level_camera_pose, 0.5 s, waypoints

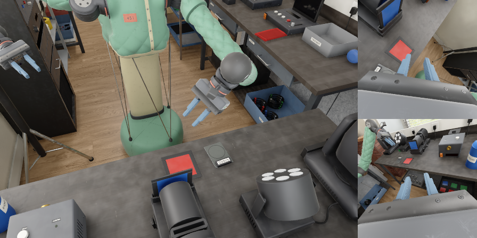R -536 503 733, 74 38 -56, -63 10 -77, 34. L 31 563 549, -59 78 -18, -64 -33 69, 34. Camera 788, -1 72 70, 100 2 0
R366626433574538444437510423034 L508641387441578482436467569034

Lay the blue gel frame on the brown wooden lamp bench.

L498645372452587486470500596034
